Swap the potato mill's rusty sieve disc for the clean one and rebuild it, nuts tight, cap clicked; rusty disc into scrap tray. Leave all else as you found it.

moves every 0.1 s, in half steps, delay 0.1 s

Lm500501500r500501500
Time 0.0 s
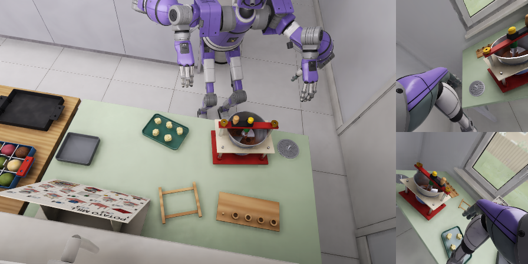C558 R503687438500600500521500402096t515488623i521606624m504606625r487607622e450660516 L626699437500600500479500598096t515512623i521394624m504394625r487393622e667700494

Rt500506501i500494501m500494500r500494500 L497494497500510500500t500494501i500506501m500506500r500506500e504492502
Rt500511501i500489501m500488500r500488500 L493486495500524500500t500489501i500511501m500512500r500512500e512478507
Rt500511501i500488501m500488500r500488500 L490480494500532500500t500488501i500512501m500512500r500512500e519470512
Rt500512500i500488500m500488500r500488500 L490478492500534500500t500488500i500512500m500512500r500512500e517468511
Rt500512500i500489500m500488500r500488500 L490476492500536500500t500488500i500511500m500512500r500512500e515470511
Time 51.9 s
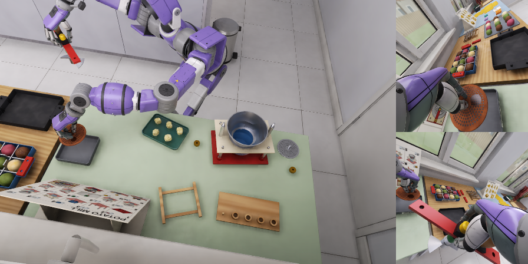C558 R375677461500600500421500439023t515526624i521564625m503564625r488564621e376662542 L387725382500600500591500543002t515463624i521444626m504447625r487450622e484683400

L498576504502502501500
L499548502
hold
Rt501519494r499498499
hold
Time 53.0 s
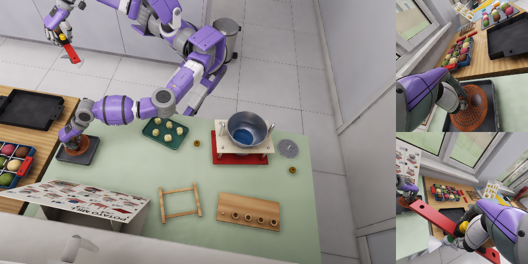C558 R375677461500600500421500439023t515526624i521564625m503564625r487564621e376662542 L384745381500600501591500542002t515463624i521444626m504447625r487450622e481695402

L500528500
L500510500
hold
hold
L502500501500498500500t502492498i499509497
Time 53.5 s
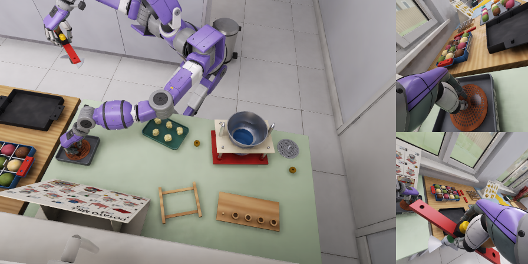C558 R375677461500600500421500439023t515526624i521564625m503564625r487564621e376662542 L383753380500600501591500542002t515463624i521444626m504447625r487450622e479698404

Lt501497499i500503499m500501500
Lt500501500i500499500m500499500r500499500
L501492498500498500500t500501500i500499500m500498500r500498500
L508460497t500501500i500498500m500497500r500497500e508474490
L517426496500498500500t500502500i500498500m500497500r500497500e520456482
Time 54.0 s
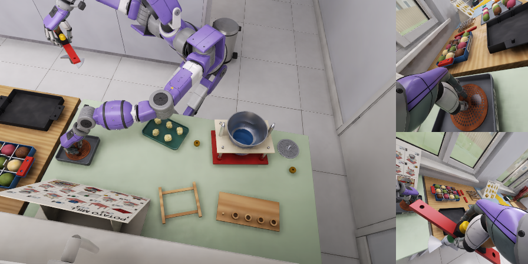C558 R375677461500600500421500439023t515526624i521564625m503564625r487564621e376662542 L384752380500600501590500543006t515465625i521442626m504445625r487449622e480696403

L528410496500496500500t500505500i500494500m500493500r500493500
L539412494501494498500t500510499i500490499m500488500r500485500
L558424489501494498500t500512499i500488499m500486500r500482500
L575438486500494500500t500508500
L585446483500494500500e581470471
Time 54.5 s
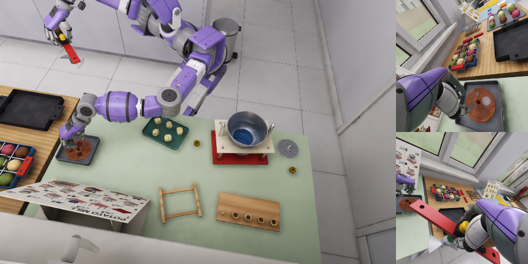C558 R375677461500600500421500439023t515526624i521564625m503564625r487564621e376662542 L395730378500600500588500547031t515476624i522430625m504430625r487431622e494686396

L587452484501494498500
L589452483503494499500
L591454483503494499500
L589454483501494498500
L589454483501494498500
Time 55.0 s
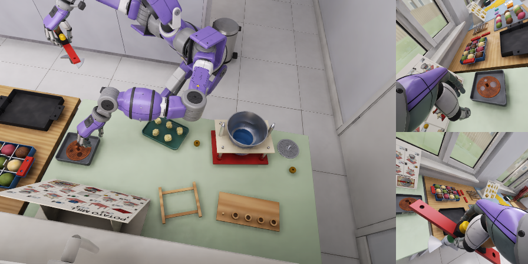C558 R375677461500600500421500439023t515526624i521564625m503564625r487564621e376662542 L416718374499600500586501552035t515478624i522428625m504428625r487427622e511681392

L589452483501494498500e575482501
L589454483501494498500e576482505
L589454483503494499500e575484507
L580458485502496501500
L551472491
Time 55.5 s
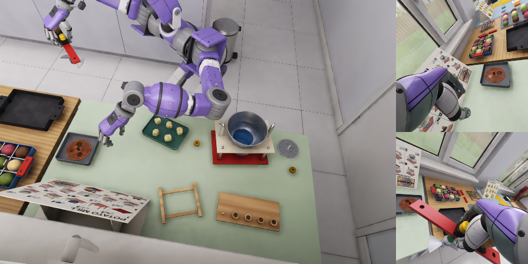C558 R375677461500600500421500439023t515526624i521564625m503564625r487564621e376662542 L442704369499600501582500557035t515478624i522428625m504428625r487427622e536677393

L519490497501498498500
hold
hold
hold
B499501505
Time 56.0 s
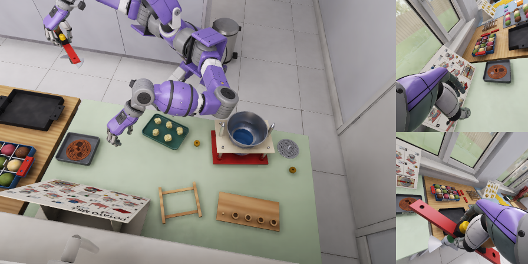C558 R375677461500600500421500439023t515526624i521564625m503564625r487564621e376662542 L446702369500600501582500558035t515478624i522428625m504428625r487427622e537677394

B498504514
B497507525
B495509534
B493511544
B492513552
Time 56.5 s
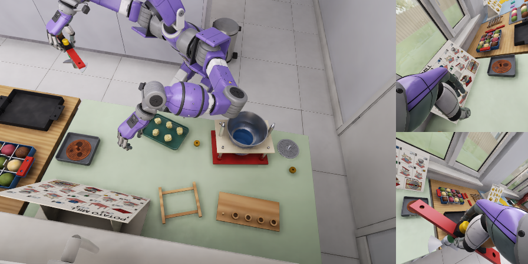C558 R383677450500600500426500433023t515526624i521564625m503564625r487564621e379662528 L462702364500600501577500564035t515478624i522428625m504428625r487427622e553677397

B491516560
B491517565
B490518572
B489519575
B488520578
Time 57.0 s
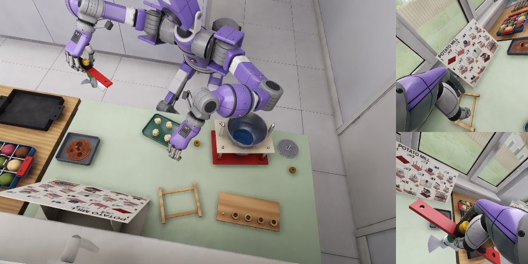C558 R413677422500600500444500417023t515526624i521564625m503564625r487564621e391662496 L511702357500600501559500581035t515478624i522428625m504428625r487427622e593677412

B487521580
B487521580
B488520581
B488520579
B488519577
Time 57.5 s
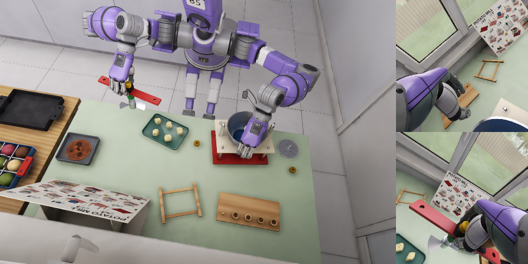C558 R454677401500600500468500405023t515526624i521564625m503564625r487564621e410662469 L565702364499600500535500594035t515478624i522428625m504428625r487427622e626677435

B489518572
B490517567
B492515558
B493513550
B494511543
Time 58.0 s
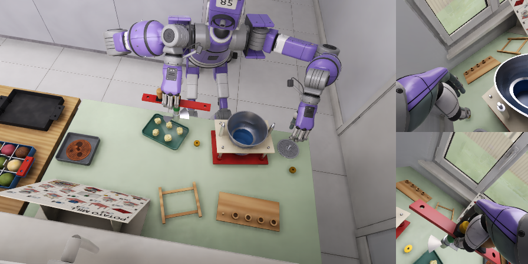C558 R500677391500600500495500400023t515526624i521564625m503564625r487564621e441662443 L617702386499600500508500600035t515478624i522428625m504428625r487427622e658677474

B495509534
B496506524
B498503514
hold
hold
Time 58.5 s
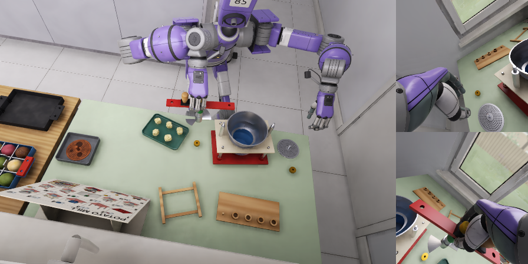C558 R516677391500600500505500400023t515526624i521564625m503564625r487564621e451662437 L633702397499600500499500600035t515478624i522428625m504428625r487427622e664677486

hold
hold
hold
L498534499
L496570498
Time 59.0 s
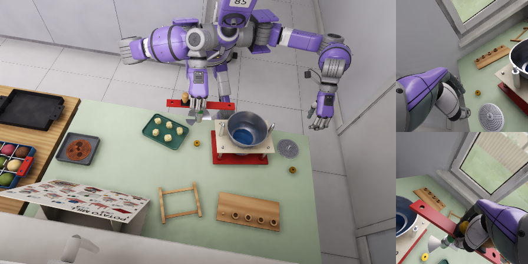C558 R516677391500600500505500400023t515526624i521564625m503564625r487564621e450662437 L633702396499600500499500600035t515478624i522428625m504428625r487427622e664677485

Rt500519495m501494498r501498500 L496586498
L496586498
L496584498
L494584498500502500500e504526506
L494586498e501522503
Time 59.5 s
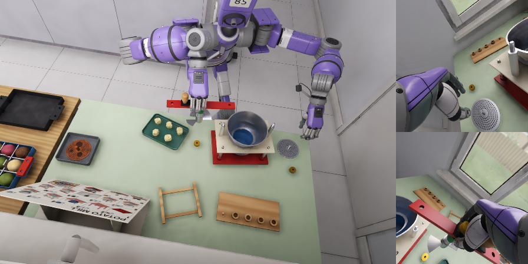C558 R516677391500600500505500400023t515526624i521564625m504564625r488564622e450662437 L632723396499600500499500600035t515478624i522428625m504428625r487427622e665685487

L496578498
L497550501
Rr501497499
hold
L500498500
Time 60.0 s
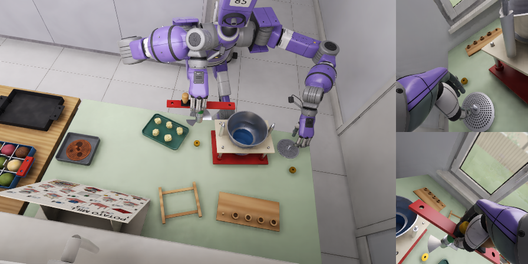C558 R516677390500600500505500400023t515526624i521564625m504564625r488564622e450662437 L631738396499600500500500600035t515478624i522428625m504428625r487427622e665690487

hold
hold
L500540500
L498578499
L499580502
L499556502
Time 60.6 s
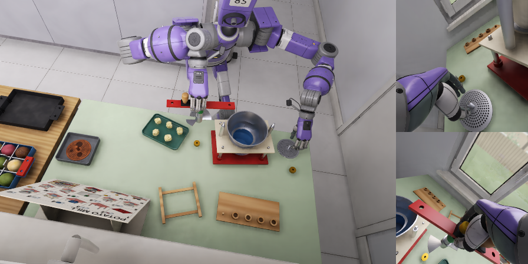C558 R516677391500600500505500400023t515526624i521564625m504564625r488564621e450662437 L631746395499600501500499600035t515478624i522428625m504428625r487427622e665693487

L501528503
L500510500
hold
hold
Lt500496500i499502500m500503500r500504500
